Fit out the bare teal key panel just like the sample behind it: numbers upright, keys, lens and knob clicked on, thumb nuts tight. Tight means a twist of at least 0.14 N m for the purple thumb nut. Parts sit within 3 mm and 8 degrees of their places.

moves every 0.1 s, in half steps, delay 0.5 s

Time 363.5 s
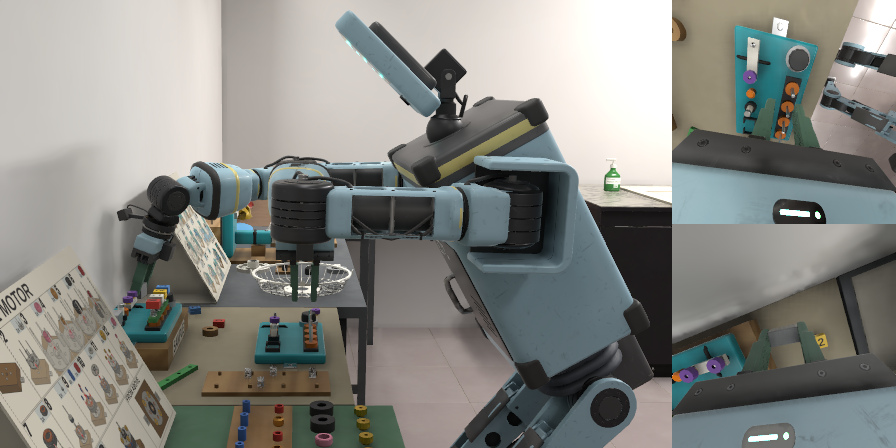C511 R397615673468595503508500600037e478560716 L483611637500600501600500502025e487555560

R598504423500494498500e495498478 L413502414500520500500
R598502421e494492468 L411510415500520502500
R596502421500496498500 L415520416498518502500
R596502423500494500500 L424532424498516502500
R596504425500494500500 L437540437500514500500
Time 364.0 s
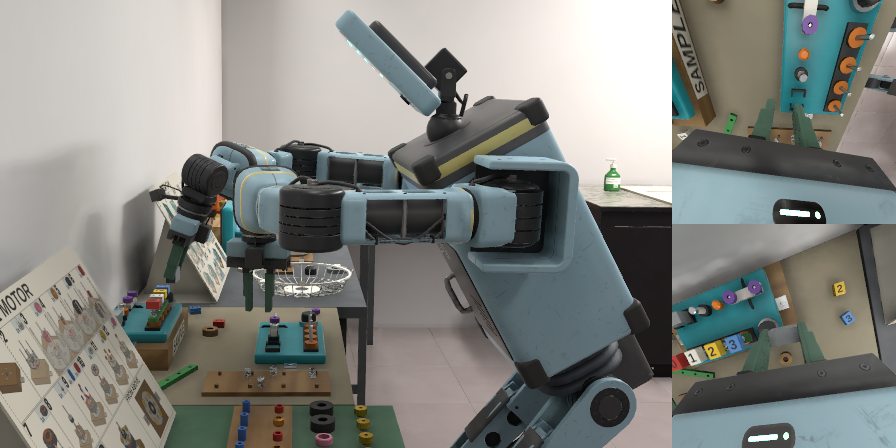C511 R420604655468595502504500600037e479552719 L462611616500600500599500486025e491555545

R594510423500496498500 L456532456500510500500
R592522425500496498500e496508434 L473518475500506502500
R583540435500496500500e499516440 L487508491
R567552446498496500500e501526448
R544556464e502530464 L500500502
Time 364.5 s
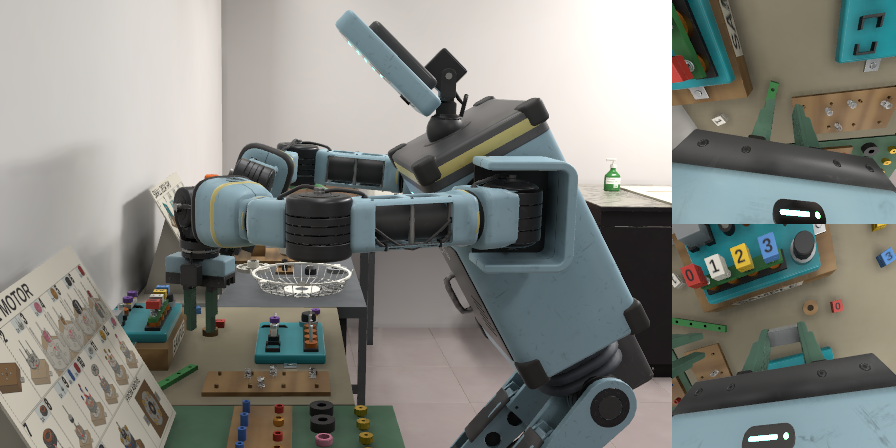C511 R446605634468595500500500600037e477551711 L440615593500600500595500469025e494558539

R525554481500498500500
R512540491
R504522496
R500510500
hold
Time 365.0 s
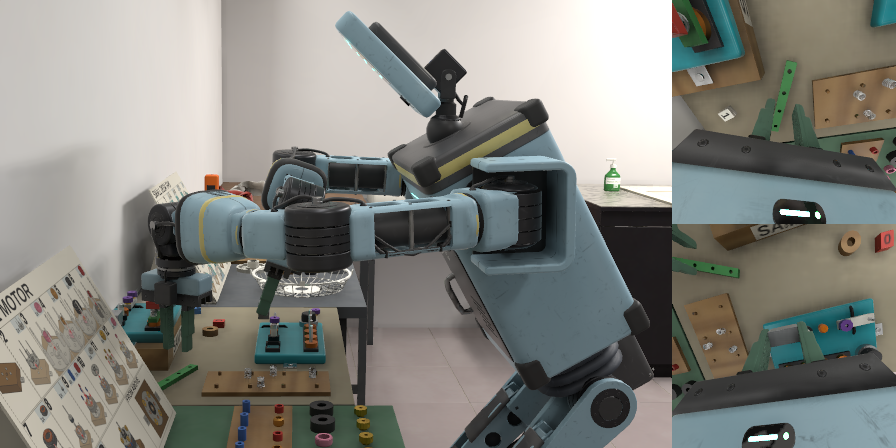C511 R469613616469595499496500600037e477555694 L433619586500600501594501465025e494561540

hold
hold
R498500502504498494500
R498498504511496481500
R498500504513496475500
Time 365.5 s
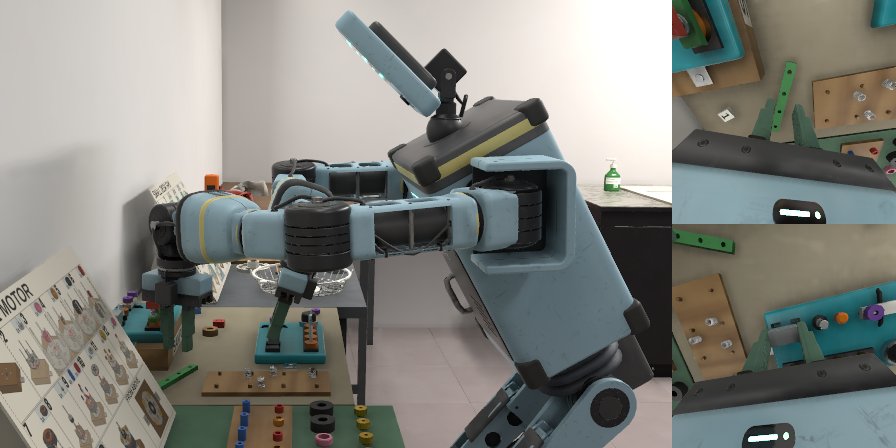C511 R472622614469595499495500600037e477560690 L433620587500600501594501465025e494561540

R498502500511498479500
R498504500507498488500
R500506500
R500506498
R500504494
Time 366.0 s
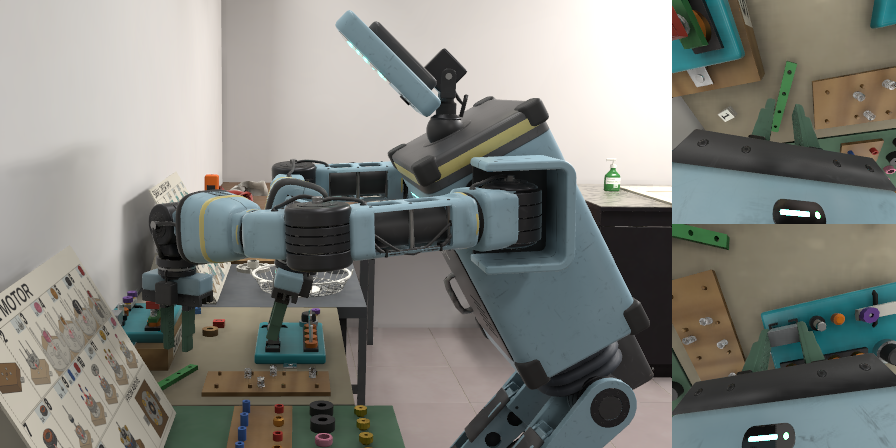C511 R472622614477597503493495600037e477560690 L433620587500600501594501465025e494561539

R500502494496502498500
R502502498486502499500
R500504500482502499500
R496502500
R494502500496500504500e498492508
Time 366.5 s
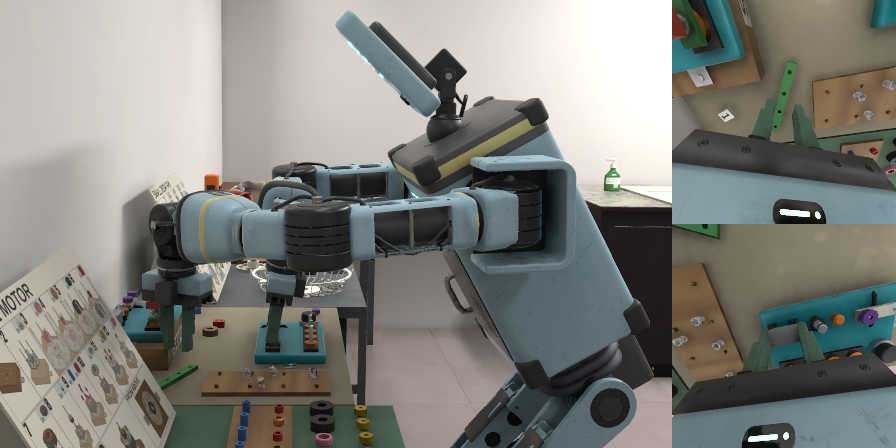C511 R472623614484599507492492599037e477562688 L433620587500600501594501465025e494561540

R498504500499500514500
R500506500499500520500
R502506500499500518500
R502508500499500516500
R502506500499500512500
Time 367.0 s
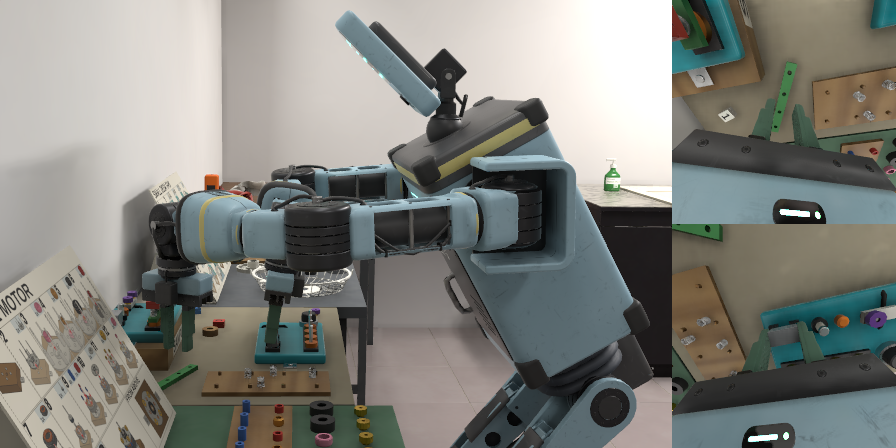C511 R471624614485599499493500600037e477564692 L433620587500600501594501465025e494561540

hold
R502500500500500502500
hold
hold
L495506490500502500500
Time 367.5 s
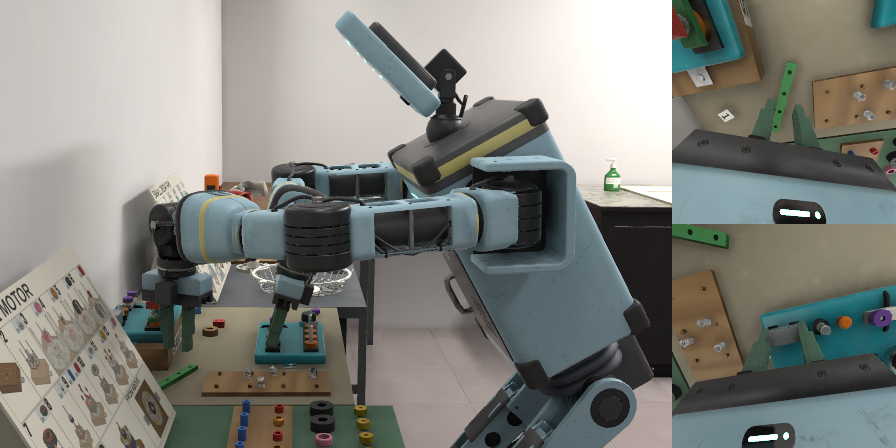C511 R472625614470595498493500600037e477562692 L433620587500600501594501465025e494561539

L493514482
L493528482
L493538488e500512502
L498544494e498514504
L500542498
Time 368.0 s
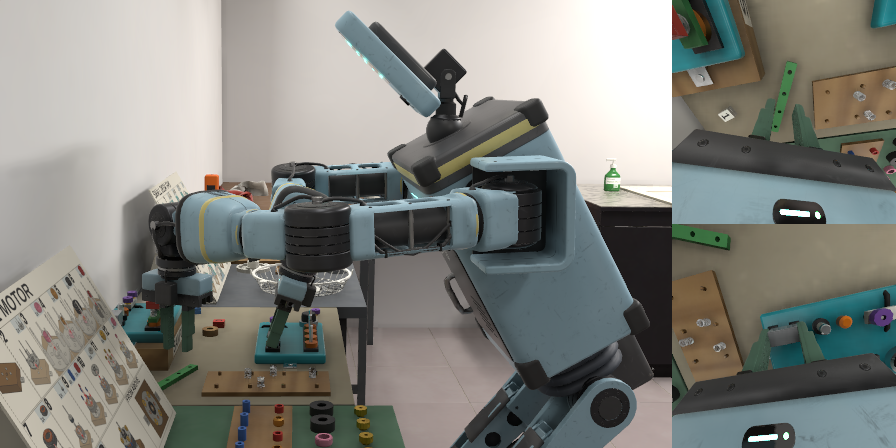C511 R472625614468595498493500600037e477562691 L433620587500600501593501464025e494561539

L502534500
R500502500500500500510 L500520500500500500474
R500502500500500500506
R500500500 L500500500
hold
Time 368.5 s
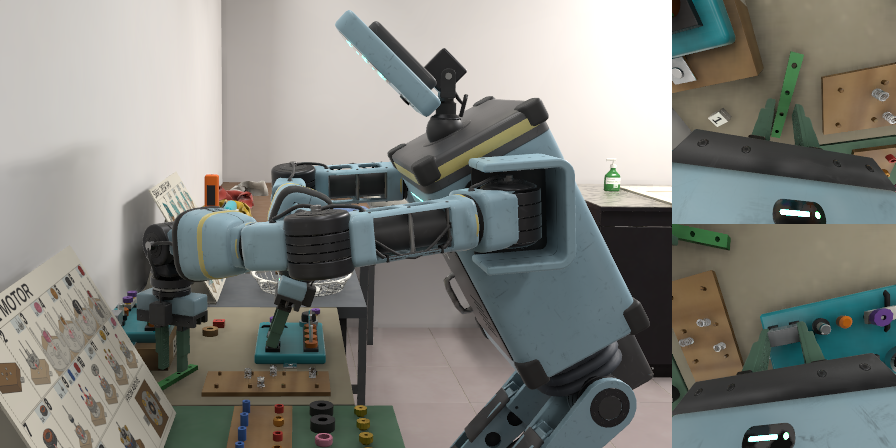C511 R472625614469595498493500600037e477562691 L432629583500600501593500464025e494564539

hold
hold
hold
R500488500 L508488508500498500500
R500472502 L519474517500496500500
R500452504500498500500 L538452530500492500500
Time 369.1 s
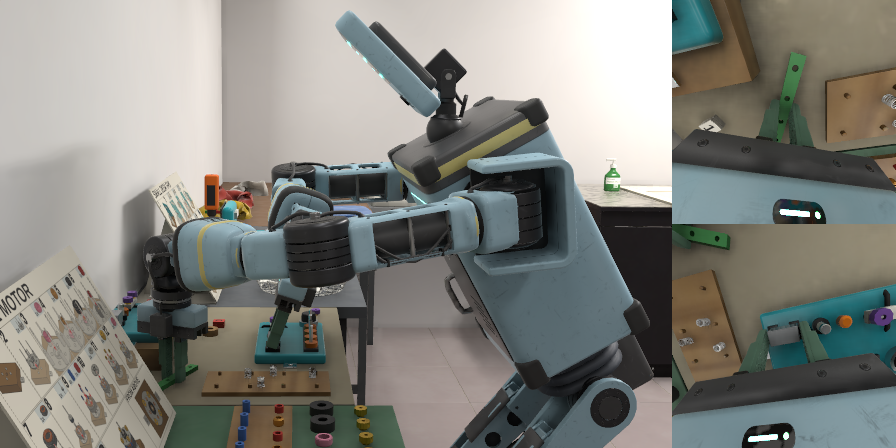C511 R472625614469595498493500600043e477562691 L432632583500600501593500464015e494567540

R503440510500492498487 L556436543500488500500
R508450530502480496500 L573430556500484500500e505462486
R515470553502466494500 L586436566500482500500e502464494
R522488581503450490500 L590456571500482498500e500476500
R528498603505436486500 L592476571500480498500e495488510
R530502615507430486500 L592492573500480498500e489496521
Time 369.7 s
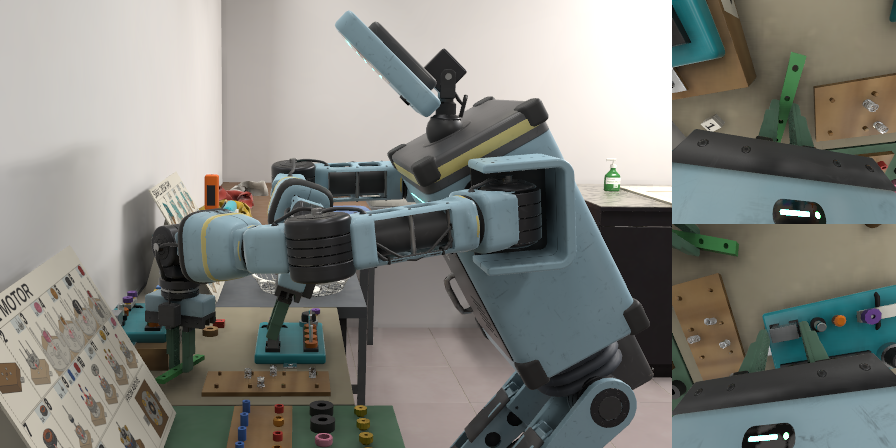C511 R472620615469595498493500600043e477559692 L436627587500600501594500467015e495564538

R532502618509426487500 L592498573500480498500e486498529
R533502622511424489500 L594500571500480498500
R533502624513424489500e554492613 L590500569500482500500
R533506624518424491500e560492607 L579502562500484500500
R531512625518426493500e565498595 L565504551502486498500
